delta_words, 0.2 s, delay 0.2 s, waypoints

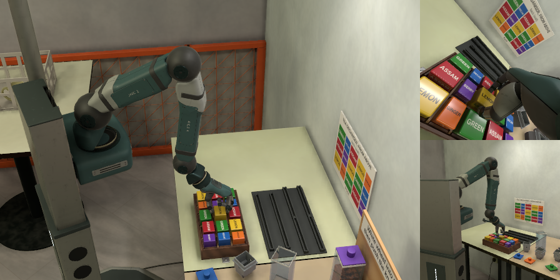R 14 1270 1280, -1 99 -11, 100 1 1, 23, tips 16 20 124, 16 72 125, 6 45 66. Base. Camera 1356, -1 60 80, 100 2 0

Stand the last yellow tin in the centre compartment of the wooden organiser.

R left 1 up 13 tipaway 0 open 23t499485501i499516501m500500501 B500500500
